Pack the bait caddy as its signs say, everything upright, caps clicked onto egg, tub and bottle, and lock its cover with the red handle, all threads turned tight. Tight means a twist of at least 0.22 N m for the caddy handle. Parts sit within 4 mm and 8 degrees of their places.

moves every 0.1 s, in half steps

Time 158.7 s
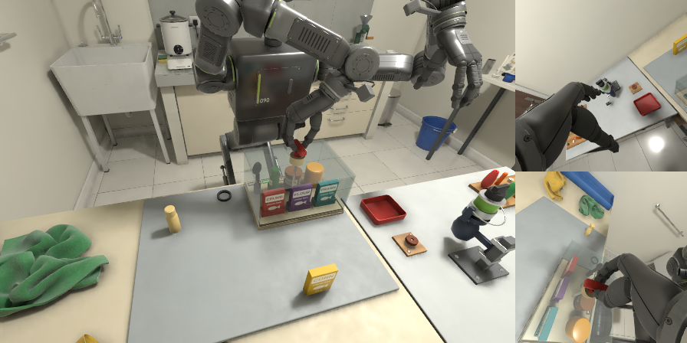C539 R532586380500600500400500495011t512534624i523559625m509562625r490542556l478542551e487513400 L615556396500600500469500595096t515512623i521394624m504394625r487393622l472396602e647560462

R497496501501532498500t510533484r500501500
R496496503500532500500
R496496503500532500500
R498496504500524500500t512534484i498487495m496479489
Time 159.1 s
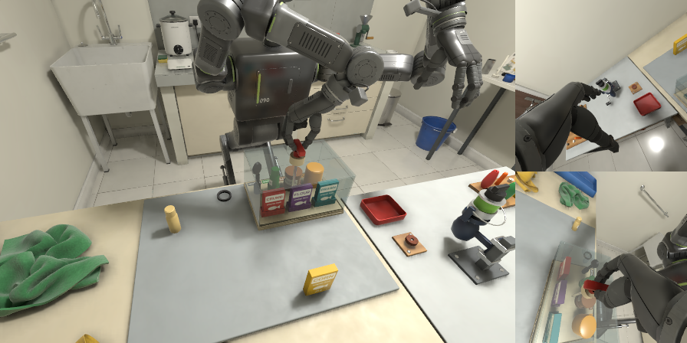C539 R532586380500600500401500516011t511534624i523558625m509562626r490543556l478542551e488515399 L615556396500600500469500595096t515512623i521394624m504394625r487393622l472396602e647560462

R498496504501516498500
R498496504501512498500t514534484m495478489
R497496501500512500500
R497496501500512500500t515534483m494477488
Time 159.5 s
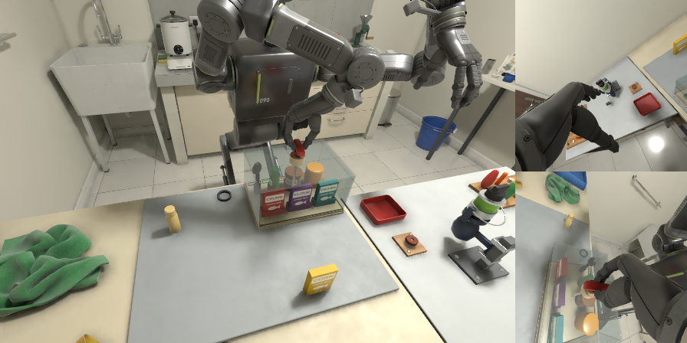C539 R532586380500600500403500526011t511534624i524558625m510562626r490543556l478542551e488516398 L615556396500600500469500595096t515512623i521394624m504394625r487393622l472396602e647560462

R499496502500512500500e504498504
R499496502498512499500
R498496504498512499500
R498496504501512498500t516534483m498478489
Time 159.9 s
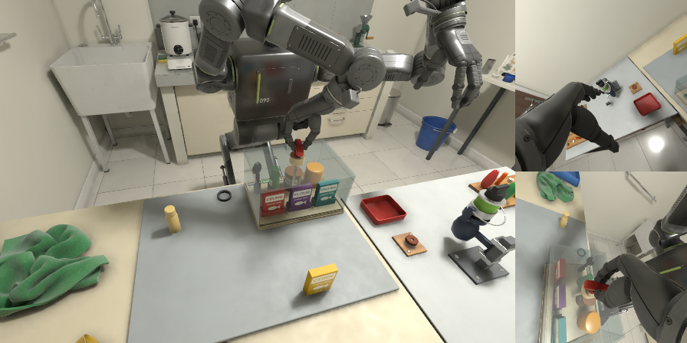C539 R532586380500600500405500532012t512534624i523558625m507563626r490543556l478542551e489515399 L615556396500600500469500595096t515512623i521394624m504394625r487393622l472396602e647560462

R498496504501514498500
R497498501500498500500
hold
hold
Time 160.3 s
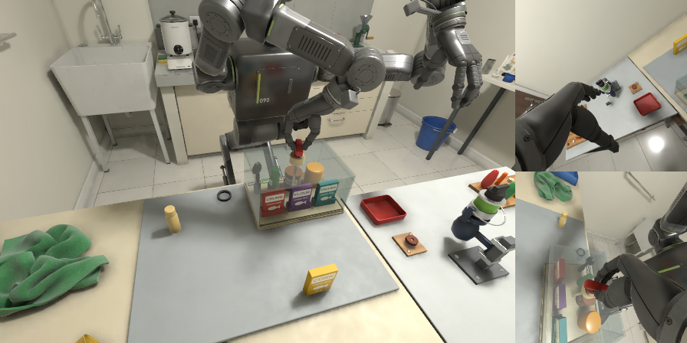C539 R532586380500600500405500532012t512533624i523558625m505562626r490543556l478542551e489516398 L615556396500600500469500595096t515512623i521394624m504394625r487393622l472396602e647560462

Rt516535482m500479489
hold
R497498501498498499500
R496498500498488499500m496477487
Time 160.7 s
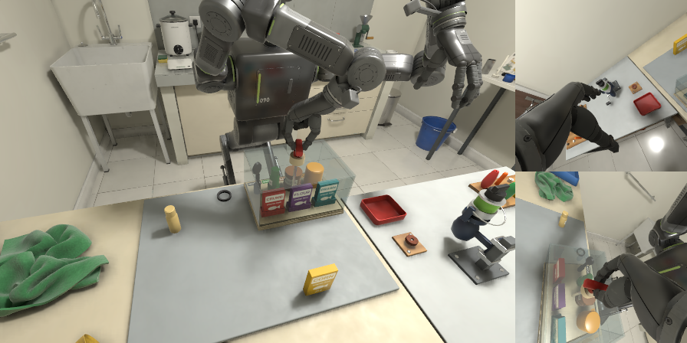C539 R532586380500600500405500531012t514534624i524559625m510562625r490543556l478542551e489515399 L615556396500600500469500595096t515512623i521394624m504394625r487393622l472396602e647560462

R496498498498478499500
R496498498500474500500
R497498501500476500500t511524491i498491497m500485494
Rt503506499i500498500m502496499
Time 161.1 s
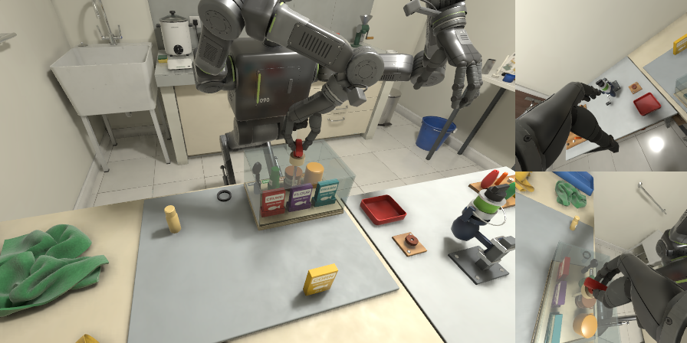C539 R532586380500600499401500515012t515533624i523559625m504561625r490543556l478542551e488515399 L615556396500600500469500595096t515512623i521394624m504394625r487393622l472396602e647560462

R497498501500496500500t499500500i501500500m502502501
Rt499499500i501501500m501503500
Rt500499499i500501499m501503499
Rt500499499i500502499m501503499
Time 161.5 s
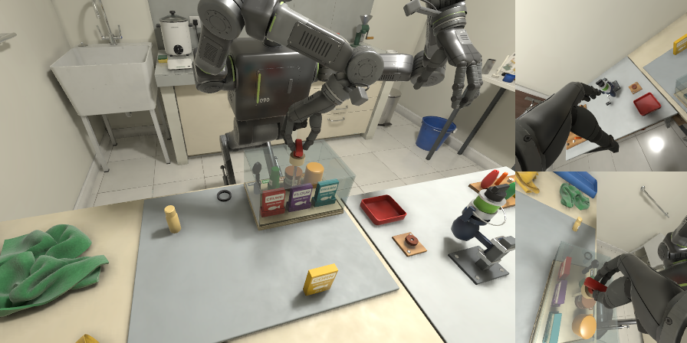C539 R532586380500600499401500513017t514531625i524562625m506564625r490543556l478542551e488515399 L615556396500600500469500595096t515512623i521394624m504394625r487393622l472396602e647560462

Rt501495500i500505500m501504500r500499502l500499501
Ri500505500m500502500r500497503l501498505
R498488504t501495500i500506500m500503500r500498506l500499503
R498458504t500495500i500506500m499505500r500499504l501498505
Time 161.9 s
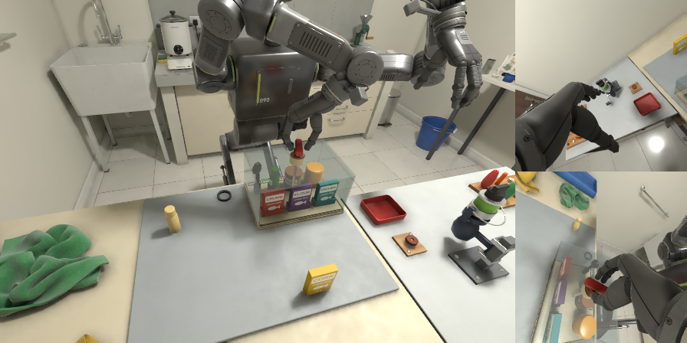C539 R532586380500600499401500513026t515526624i524567625m507567625r490540559l478540554e488515399 L615556396500600500469500595096t515512623i521394624m504394625r487393622l472396602e647560462

R496428512l501499504e492472525
R491410531r500500502e486460538
R488410552m500501500r500500502l500500502e481456542
R485432562r500500502l500500502e481462538
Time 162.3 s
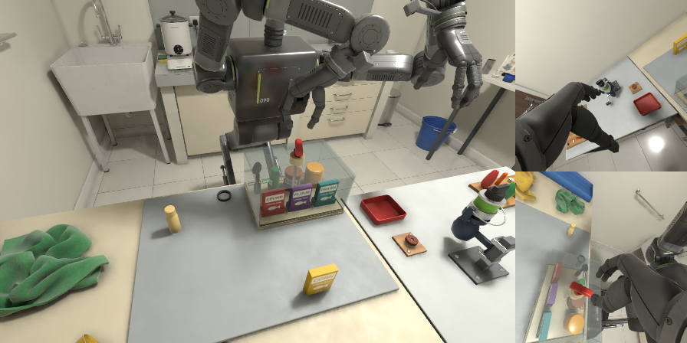C539 R531570385500600499401500513034t514522624i524571625m506571625r490540563l479539558e485508405 L615556396500600500469500595096t515512623i521394624m504394625r487393622l472396602e647560462

R488456556r500500502
R492480534r500500502
Rr500500502
hold
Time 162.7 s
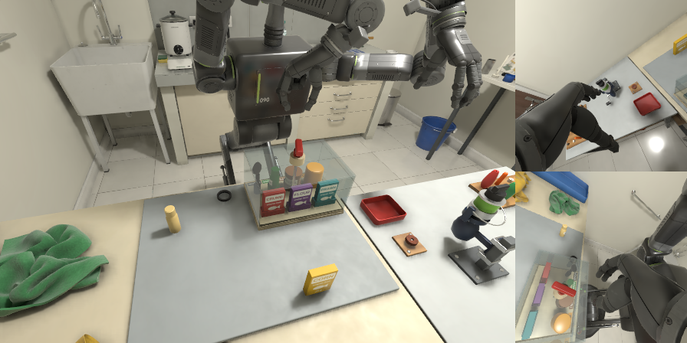C539 R530565393500600499401500513034t514522624i524571625m506572625r490540565l478539560e483504409 L615556396500600500469500595096t515512623i521394624m504394625r487393622l472396602e647560462

hold
hold
hold
hold
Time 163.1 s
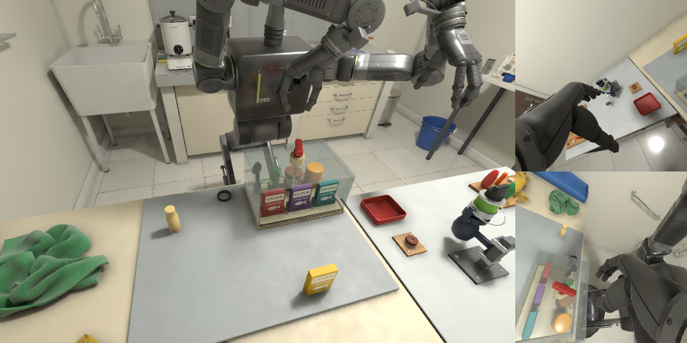C539 R530565392500600499401500513034t514522624i524571625m506572625r490540566l478539560e483504409 L615556396500600500469500595096t515512623i521394624m504394625r487393622l472396602e647560462

hold
hold
hold
hold
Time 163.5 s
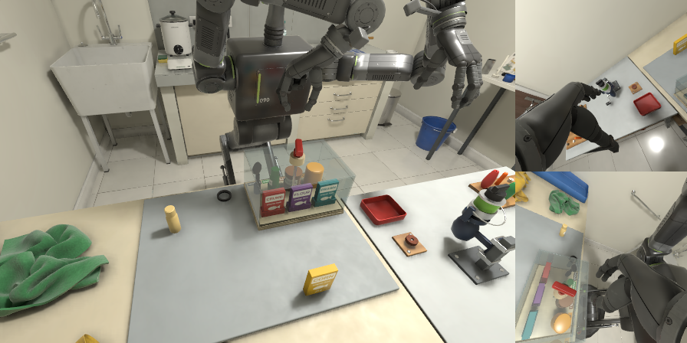C539 R530565392500600499401500513034t514522624i524571625m506572625r490540566l478539560e483504409 L615556396500600500469500595096t515512623i521394624m504394625r487393622l472396602e647560462

hold
hold
hold
hold
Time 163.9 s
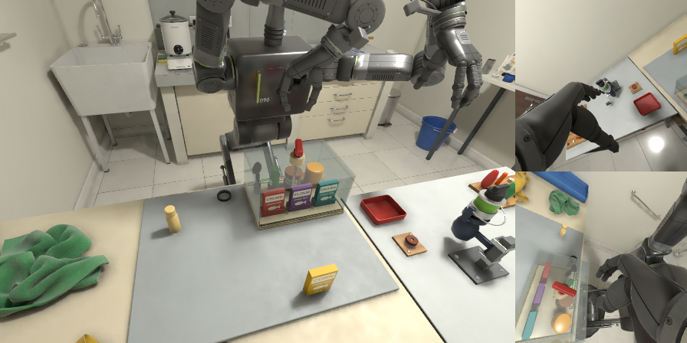C539 R530565392500600499401500513034t514522624i524571625m506572625r490540566l478539560e483504409 L615556396500600500469500595096t515512623i521394624m504394625r487393622l472396602e647560462

done
